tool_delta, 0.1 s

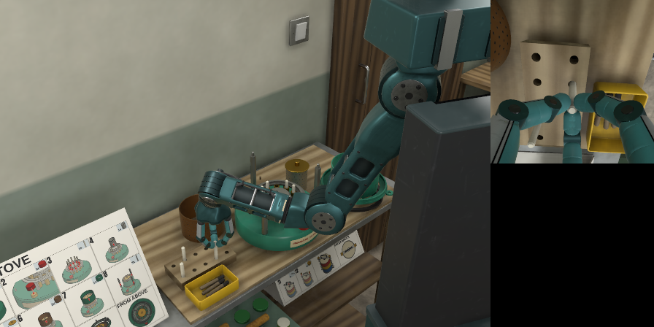R -110 908 1031, -1 100 1, 21 1 -98, 5, tips 0 -11 152, 9 5 151, -10 6 151. Base. Camera 1008, -2 54 84, 100 3 0

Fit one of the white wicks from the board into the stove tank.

R503495463500500508495t500507497i491495495m509495495 B500500500
